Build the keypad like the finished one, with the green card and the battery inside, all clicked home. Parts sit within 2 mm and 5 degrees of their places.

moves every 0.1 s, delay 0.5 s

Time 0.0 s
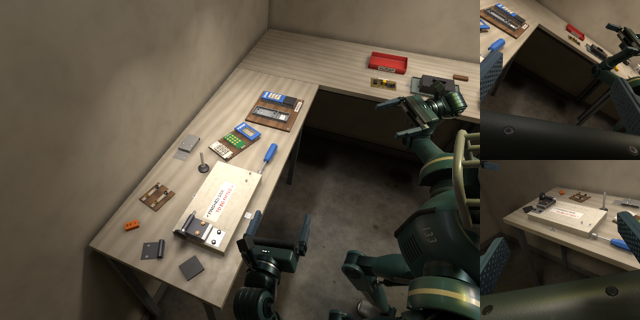C547 R611647423403513478476486596110e677707467 L524649342534507594590467470110e545706270

hold
R500498500 L500498500
R500493500e500493500 L500493500e500493500
R500486500e499486500 L500485500e500485500
R500479500e501479500 L500478500e500479500
R500474500e503473502 L500474500e499475501
R500474500e503473502 L500474500e499476501
R500477500e501477501 L500478500e499478500
R500481500e499481500 L500482500e501481500
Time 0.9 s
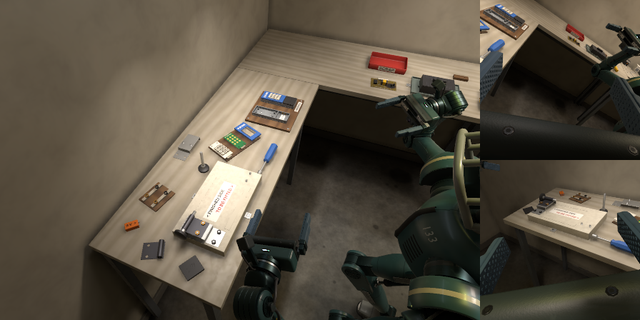C547 R611643423403513478476486596110e677703467 L524645342534507594590467470110e545703271

R500481500e499482499 L500481500e501481500
R500479500e500479500 L500479500e500479500
R500479500e500478500 L500479500e500479500
R500480500e499481500 L500481500e500480500
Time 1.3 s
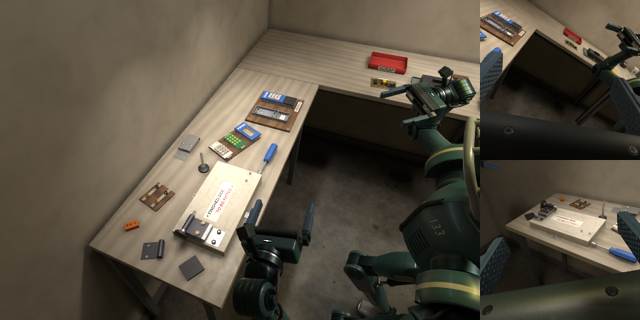C547 R611633423403513478476486596110e678692468 L524635342534507594590467470110e544692271

R500480500e499480500 L500480500e500480500
R500481500e500481500 L500481500e500480500
R500482500e500482499 L500482500e501481500
R500485500e496487497 L500486500e502484499
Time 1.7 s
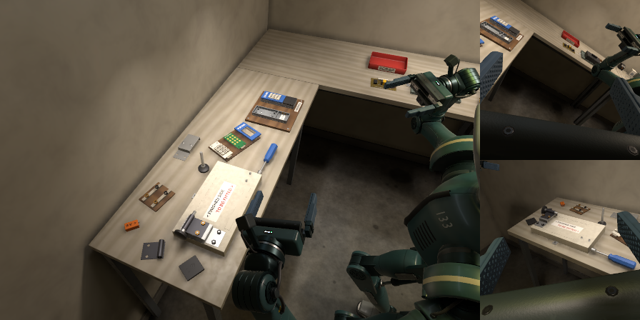C547 R611624423403513478476486596110e678684468 L524626342534507594590467470110e544684271

R500492500e496494498 L500492500e502490499
hold
hold
hold
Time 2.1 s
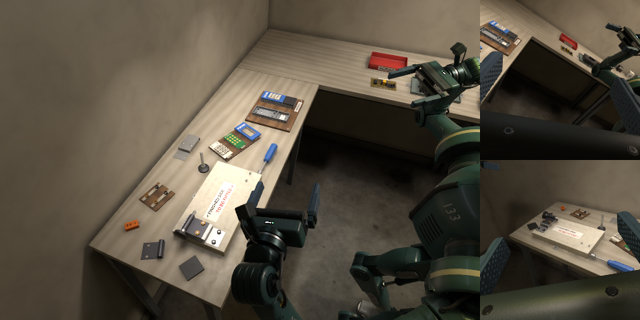C547 R611616423403513478476486596110e678676467 L524618342534507594590467470110e544676271

hold
hold
B504501503
B513502510
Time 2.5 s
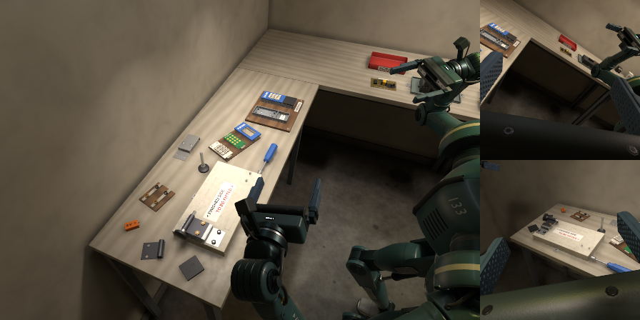C547 R611614423403513478476486596110e677674467 L524616342534507594590467470110e545673270

B525505519
B537507528
B548510536
B556511542
B561513546
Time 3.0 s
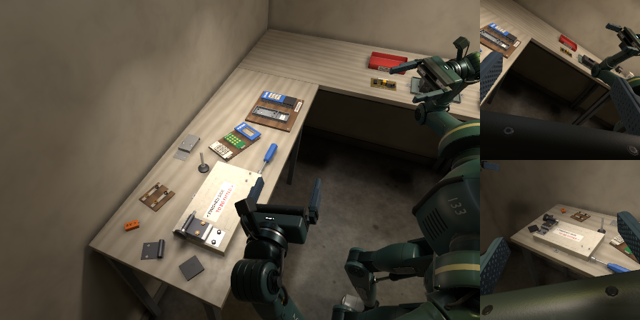C547 R609614423404513477475486596110e674674468 L522616341533507594590467471110e544673270

B564514549
B565514550
B563514549
B559513546
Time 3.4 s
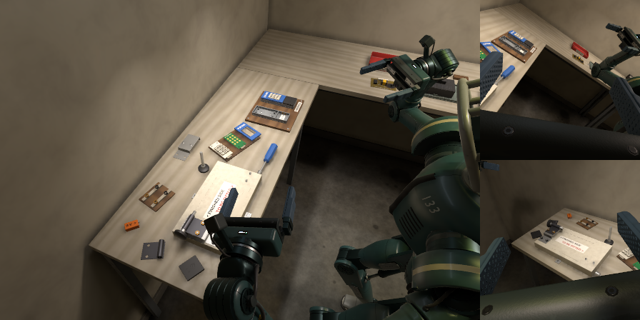C547 R582614423406513468466486593110e642674474 L504616333523507597592467480110e532673264

B554511541
B546509534
B535507527
B523505519
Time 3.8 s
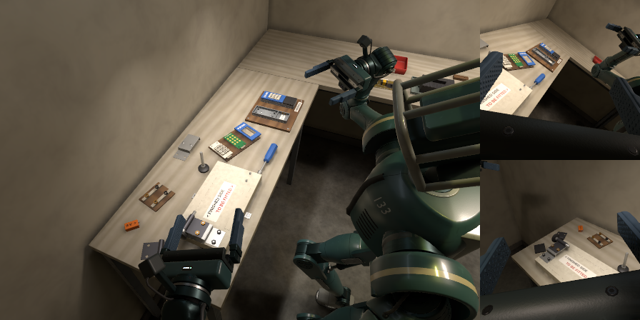C547 R543614418412513454453486587110e596674478 L479616318509507599594467494110e517673254

B511502509
hold
hold
hold
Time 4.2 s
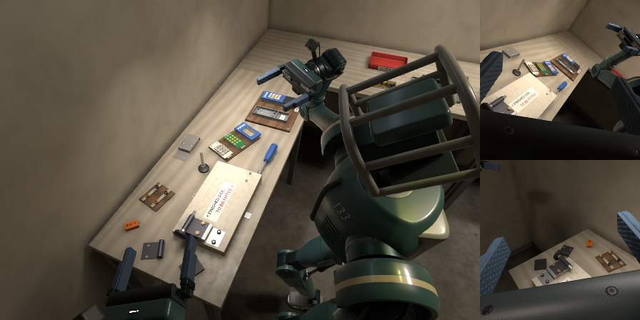C547 R513614411418513445443486581110e562674476 L461616304498507600594467504110e507673246

hold
hold
hold
R499506504501499499460
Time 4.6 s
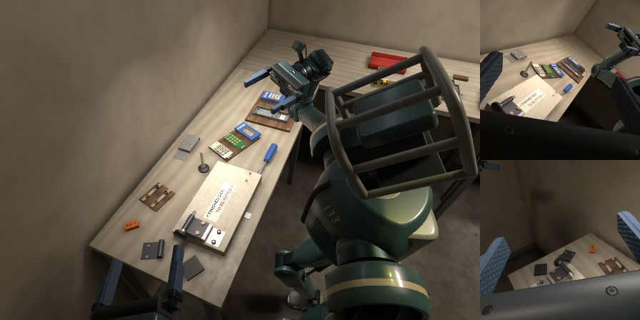C547 R512614410418513444443486581110e557674475 L460616303497507600594467505110e506673244

R496514509502496497460
R493526518504492494460
R491536525507487491464
R490546530511481487500
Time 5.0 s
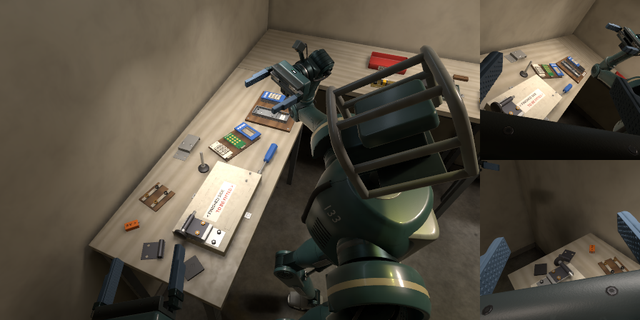C547 R512614410418513444443486581110e557674475 L460616303497507600594467505110e506673244

R490551533514477485500e512511497
R491553535518475485500e529491512
R492552536520474486500e540469524
R493551537522473489500e538451528
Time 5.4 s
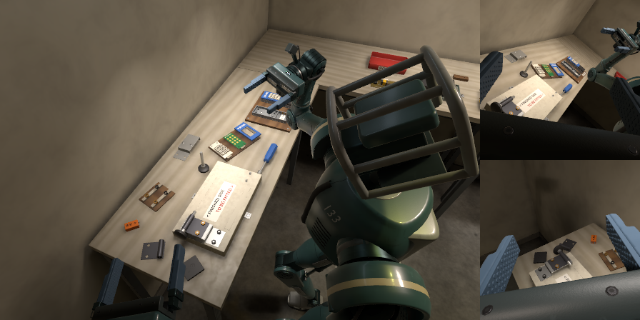C547 R509624417426523436433486573080e555685470 L460616303497507600594467505110e506673244

R493549537523473491500e529438526
R494541533521476494500e521435520
R495534528518480497500e514434513
R495530526516482499500e510426506 Le500501500
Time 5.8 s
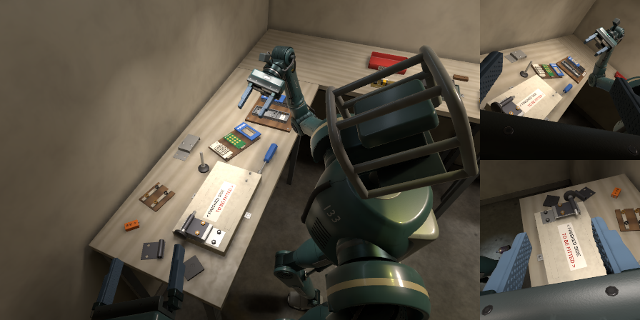C547 R505648433465556425407490536062e565682473 L460616303497507600594467505110e506673244

R494533531518481500500e501416498
R492537537522478501500e486426492
R489542539524474503500
R487545541524472505500
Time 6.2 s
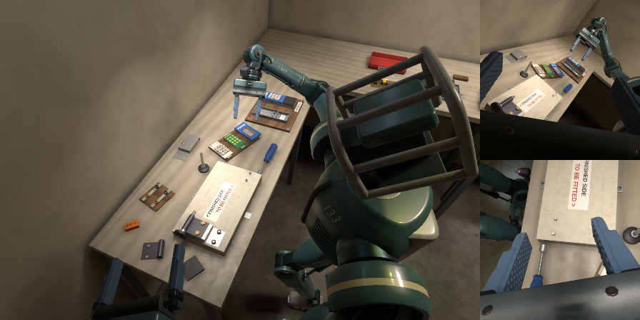C547 R503663445492575435400493505062e574656482 L460616303497507600594467505110e506673244

R487546542523472508500
R486545540522474510500
R487542535518477510500
R489537527514482509500
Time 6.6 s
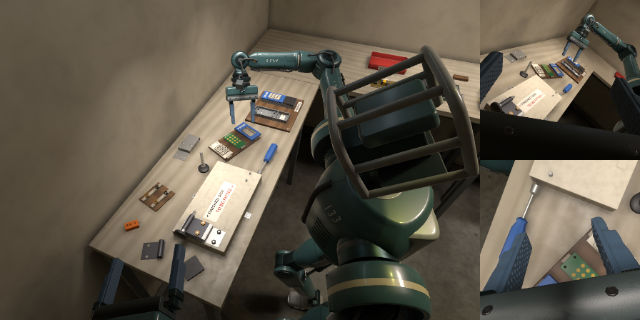C547 R499678459508591459404496472062e570627479 L460616303497507600594467505110e506673244

R492529518509488507500
R495520510
R498511504502498502500
R499504501
